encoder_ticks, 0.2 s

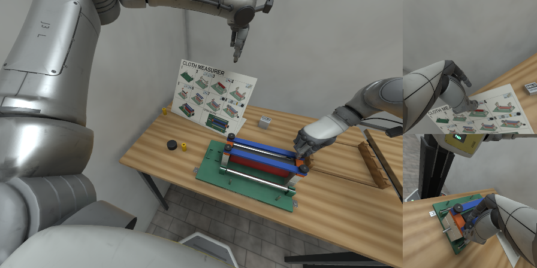R joints 61 66 -47 114 122 -83 -61, 514 -206 138, 0 -1 -100, -53 85 0, 9, tips 16 33 134, 19 68 135, 7 47 73, -11 44 64. L joints 115 50 -99 90 86 -63 69, 764 106 342, 0 0 -100, -100 -1 0, 24, tips 14 -23 134, 16 -79 136, 7 -47 80, -11 -43 71. Torso joints 695. Base. Camera 131 26 543, 64 24 -73, 35 -94 0
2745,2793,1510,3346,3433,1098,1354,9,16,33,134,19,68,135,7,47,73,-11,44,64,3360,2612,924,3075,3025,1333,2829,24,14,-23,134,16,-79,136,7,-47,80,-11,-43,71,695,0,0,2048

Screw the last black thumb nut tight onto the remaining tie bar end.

2720,2834,1515,3394,3386,1200,1487,0,21,75,114,24,30,114,7,47,70,-11,45,61,3358,2611,924,3070,3026,1334,2825,24,14,-22,134,16,-79,135,7,-47,79,-11,-43,71,695,0,0,2048
